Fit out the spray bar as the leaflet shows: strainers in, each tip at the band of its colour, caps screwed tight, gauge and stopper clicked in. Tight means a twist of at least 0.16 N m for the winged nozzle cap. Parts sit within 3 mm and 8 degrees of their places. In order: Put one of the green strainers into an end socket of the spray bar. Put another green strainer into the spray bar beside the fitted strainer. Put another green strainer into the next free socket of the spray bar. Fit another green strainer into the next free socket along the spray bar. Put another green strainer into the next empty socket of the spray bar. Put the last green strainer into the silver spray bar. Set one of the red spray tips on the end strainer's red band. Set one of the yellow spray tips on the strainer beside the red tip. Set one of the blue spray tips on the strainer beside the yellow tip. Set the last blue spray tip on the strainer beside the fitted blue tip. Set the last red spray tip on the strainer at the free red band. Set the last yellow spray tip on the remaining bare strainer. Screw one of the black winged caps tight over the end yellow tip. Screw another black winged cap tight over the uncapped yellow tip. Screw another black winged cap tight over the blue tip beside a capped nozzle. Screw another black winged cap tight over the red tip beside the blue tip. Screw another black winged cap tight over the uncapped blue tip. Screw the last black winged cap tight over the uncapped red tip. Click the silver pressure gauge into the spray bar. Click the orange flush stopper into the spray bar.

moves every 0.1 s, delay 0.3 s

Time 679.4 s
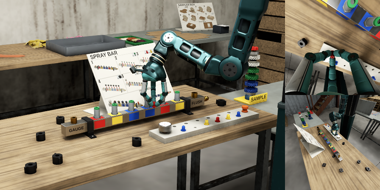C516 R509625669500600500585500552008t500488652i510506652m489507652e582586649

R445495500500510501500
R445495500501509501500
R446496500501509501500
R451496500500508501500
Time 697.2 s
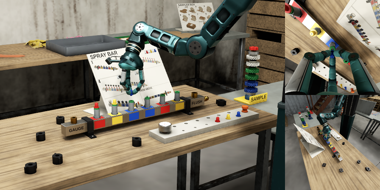C516 R489621692500600500564500577008t500487652i511506652m490506652e555571669

R500506500
R501512500
R501513500
R500510500
R500508500
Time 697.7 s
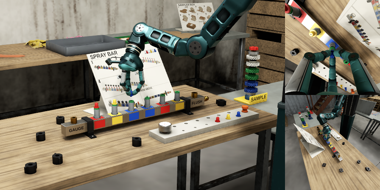C516 R489622692500600500564500577008t500487652i511506652m490506652e555571669

R500506499t500505497i494495496m507495496
R500504500t500502499i498498499m502498499
R500502500t500499500i501500500m499500500
Rt500499500i501501500m499501500
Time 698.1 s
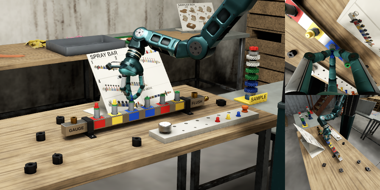C516 R490626692500600500564500577008t500487652i511506652m490506652e555571669

Rt500498500i502501500m498501500
Rt500498500i502501500m498501500
Rt500496500i504502500m496502500
Ri504502500m496502500
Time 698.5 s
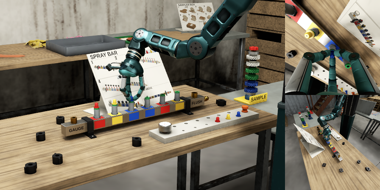C516 R490627692500600500564500577011t500485652i512507652m488507652e555571669

Rm496502500
R500499500t500498500i502501500
R500494500t500499501
R501488500i501501501
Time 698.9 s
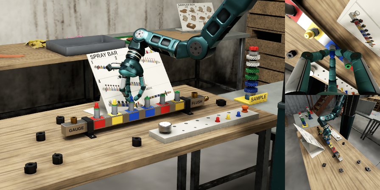C516 R490627692500600500564500577019t500481652i515509652m485509652e555571669

R503480500500503500500
R509474501500507500500
R521474502500510500500
R535478504500512500500
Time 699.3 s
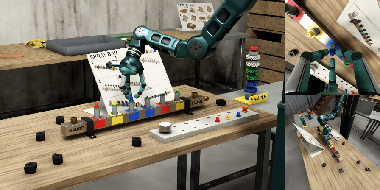C516 R490624692500600500564500576023t500480653i517510652m483510652e556571669

R546486505500515500500
R553493506500516500500
R555500506500516499500
R555505506500516499500
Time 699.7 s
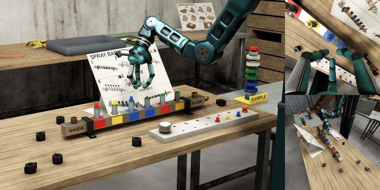C516 R501613693500600500576500565023t500480653i518510653m483510652e562576667

R554509506500517499500
R554511506500517499500
R554513506500516499500
R553514506500516500500
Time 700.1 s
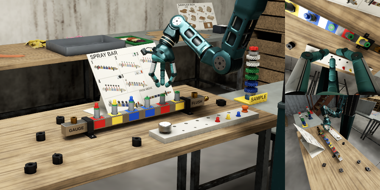C516 R524614696499600500589500545023t500480653i518510653m483510652e579583660

R553515506500516500500
R552517506500516499500
R552518507500517499500
R552519507500517499500
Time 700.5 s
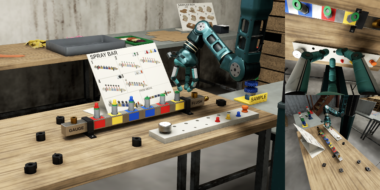C516 R547619698499600500598501522023t500480653i518510653m483510652e592587649

R552520506500516499500
R552520506501516499500
R551521506501516498500
R550521506500516498500
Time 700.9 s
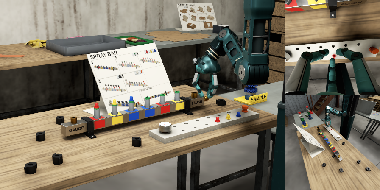C516 R570627700499600499600501497023t500480653i518510653m483510652e598588638

R545519505500514499500
R538516505500512499500
R526511504500508499500
R515506503500504499500
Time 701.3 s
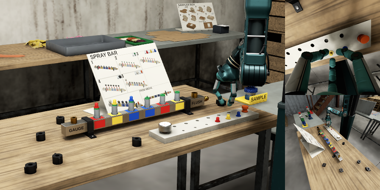C516 R591636701499600500596501473023t500480653i518510653m483510652e596588633

R507503501500502499500
R503502501
R501501500
hold
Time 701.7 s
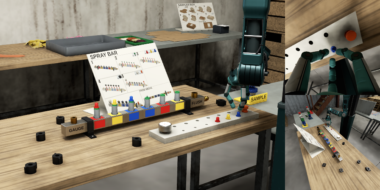C516 R601640703499600500593501463023t500480653i518510653m483510652e595588634

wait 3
R500507500
R500514500t500503500i497498500m502499501
R500515500t500505500i495497500m503498501
R500513500t500505500m504498501
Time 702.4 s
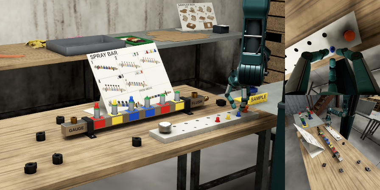C516 R602640703500600500593500463023t500480653i518510653m483510652e595588635

R500508500t500505500i495497500m505497500
R500504500t500505500i495497500m506497500
Rt500502499i496498498m504498498
Rt500505497i493496495m507496495
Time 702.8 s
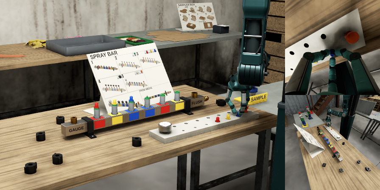C516 R602646703500600500593500463016t500484653i514508653m485509653e595588634

Rt500508495i489494493m511494493
Rt500509496
R500499500
R500494500
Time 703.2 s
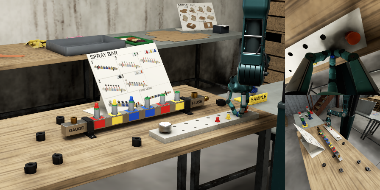C516 R602647703500600500593500463010t500487652i511506653m488507653e595588634

R499488500t500507496
R493480500
R485474500
R471472499500499500500
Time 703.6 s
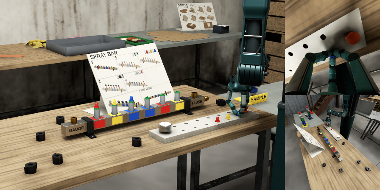C516 R602646703500600500593500463008t500488652i511506652m489506652e595588634

R458474499500498500500
R450478499
R447482500500498501500
R446486501
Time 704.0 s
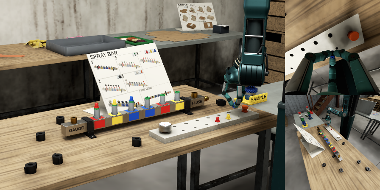C516 R595636703500600500593500463008t500488652i511506652m489506652e596587633

R446489501500499501500
R445491500500498501500
R444492500
R444493500500499501500
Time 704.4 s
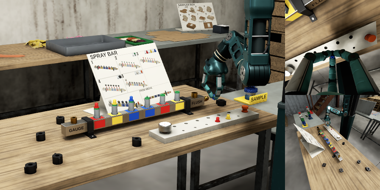C516 R573628703501600500594499466008t500488652i511506652m489506652e598588634

R444494500500498501500
R444495500
R444495500500499501500
R445495500500498501500
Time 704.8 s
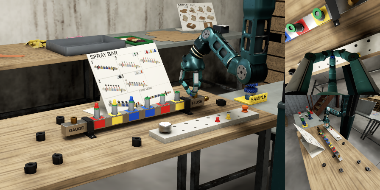C516 R549624703500600500595499468008t500488652i511506652m489506652e596588643

R446495500
R451496499
R459497499501499500500
R473498500
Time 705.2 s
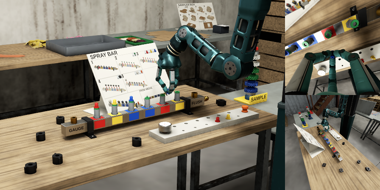C516 R525622703500600500596500471008t500488652i511506652m489506652e585586654

R485499500500499501500
R493499500
R497499500
hold
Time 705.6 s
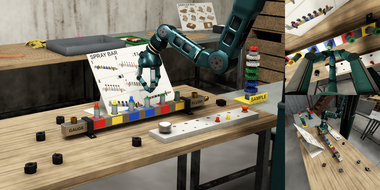C516 R508621704501600500596499472008t500488652i511506652m489506652e574582659

hold
hold
hold
hold
R500506500
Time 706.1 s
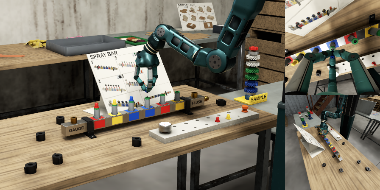C516 R506621704500600500596500472008t500488652i511506652m489506652e573582660

R500512500
R500513500
R500510500
R500508500
R500506500t500505498i492495496m508495496
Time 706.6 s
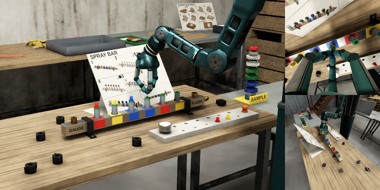C516 R506623704500600500596500472008t500488652i511506652m489506652e573582660

R500504500t500502499i497498499m503498499
Rt500499500i501500500m499500500
R500501500t500499500i501501500m499501500
Rt500498500i502501500m498501500
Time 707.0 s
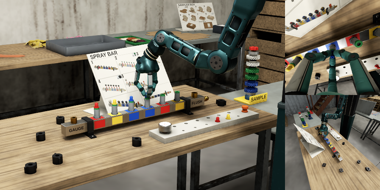C516 R506627704500600500596500472008t500488652i511506652m489506652e574582659

Rt500498500i502501500m498501500
Rt500495500i505503500m496503500
Rt500495500
hold
R500499500m498501500
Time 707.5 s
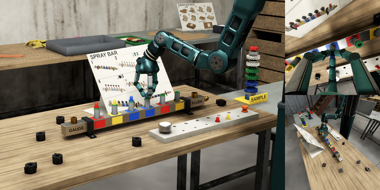C516 R506627704500600500596500472013t500485652i513507652m487508652e574583659

R500495500
R501489500
R503482499500499500500
R508477498500497500500
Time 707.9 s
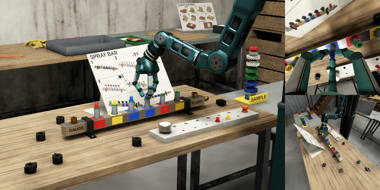C516 R506627704500600500596500472022t500481652i517510652m483510652e574583659

R520477496500495500500
R534481492500494499500
R545490489500493499500
R550500488500493500500
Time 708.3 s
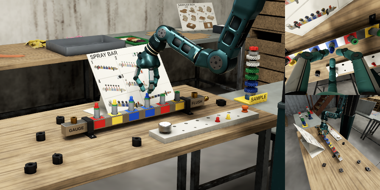C516 R507620703500600500597500474023t500480652i517510652m483510652e574582660

R552508488499492500500
R551514488499492499500
R549519489500492499500
R548522489500492499500
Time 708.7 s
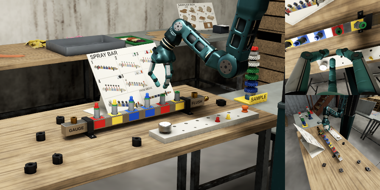C516 R525616699499600501599501484023t500480652i517510652m482510652e585586653

R547524489500492499500
R547526489500492499500
R547526489500492499500
R545525490500493499500
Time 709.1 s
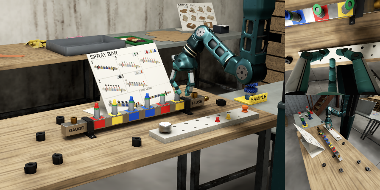C516 R546623694500600500600500496023t500480652i517510652m482510652e598588641

R540522491500493499500
R533518492500494499500
R523512494500496499500
R513507497500498500500
